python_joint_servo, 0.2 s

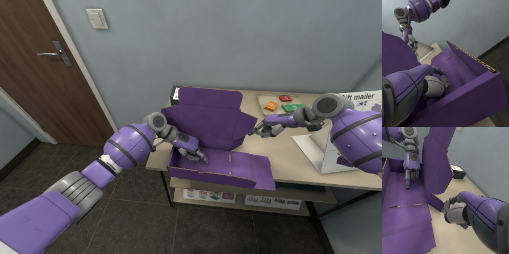R joints 63 47 -37 82 81 -71 -25, 535 -246 913, -15 8 -99, 72 70 -5, 0, tips 32 78 94, 28 106 124, 6 40 64, -10 38 59. L joints 57 20 -38 74 77 -74 -69, 488 34 819, 0 -15 -99, 3 99 -15, 0, tips 33 -78 94, 29 -112 120, 5 -40 64, -10 -37 59. Torso joints 468. Base. Camera 148 7 1358, 70 6 -72, 9 -100 0
right.servo_j([1.103, 0.827, -0.642, 1.437, 1.408, -1.233, -0.443])
right.gripper.move(0.000)
right.move_thumb(0.032, 0.078, 0.094)
right.move_index(0.028, 0.106, 0.124)
right.move_middle(0.006, 0.040, 0.064)
right.move_ring(-0.010, 0.038, 0.059)
left.servo_j([0.988, 0.353, -0.664, 1.288, 1.347, -1.295, -1.206])
left.gripper.move(0.000)
left.move_thumb(0.033, -0.078, 0.094)
left.move_index(0.029, -0.112, 0.120)
left.move_middle(0.005, -0.040, 0.064)
left.move_ring(-0.010, -0.037, 0.059)
torso.move(0.468)
base.move(0.000, 0.000, 0.000)

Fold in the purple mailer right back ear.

right.servo_j([1.179, 0.725, -0.718, 1.351, 1.276, -1.210, -0.376])
right.move_index(0.029, 0.110, 0.121)
right.move_ring(-0.010, 0.037, 0.059)
left.servo_j([0.989, 0.350, -0.678, 1.288, 1.324, -1.293, -1.194])
left.move_thumb(0.033, -0.078, 0.095)
left.move_index(0.028, -0.107, 0.122)
left.move_middle(0.005, -0.041, 0.064)
left.move_ring(-0.010, -0.038, 0.059)
